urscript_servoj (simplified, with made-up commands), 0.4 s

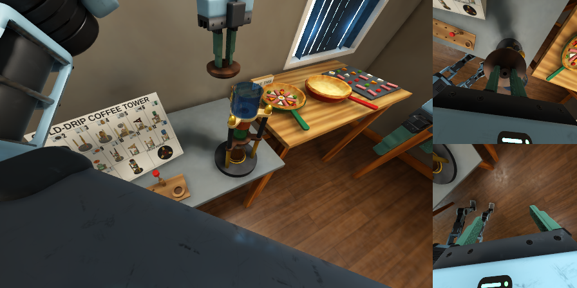R joints 125 54 -86 101 -79 103 -155, 484 -301 1102, 0 0 -100, 39 -92 0, 102. L joints 136 23 -91 71 109 -105 104, 549 148 1196, 0 0 -100, 80 -60 0, 23. Torso joints 449. Base. Head 20 52. Camera 160 26 1357, 58 21 -78, 34 -94 0
right: servoj([2.1745, 0.9448, -1.5026, 1.7621, -1.3850, 1.7898, -2.6992])
right: rq_move(19)
left: servoj([2.3698, 0.4088, -1.5901, 1.2468, 1.9006, -1.8324, 1.8092])
left: rq_move(203)
set_torso([0.449])
set_base([0.000, 0.000, 0.0000])
set_head([0.3519, 0.9006])

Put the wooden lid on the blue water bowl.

right: servoj([2.1752, 0.9418, -1.5027, 1.7625, -1.3846, 1.7905, -2.6958])
left: servoj([2.3696, 0.4127, -1.5897, 1.2490, 1.9007, -1.8320, 1.8079])
left: rq_move(214)
set_base([0.000, -0.052, -0.0020])
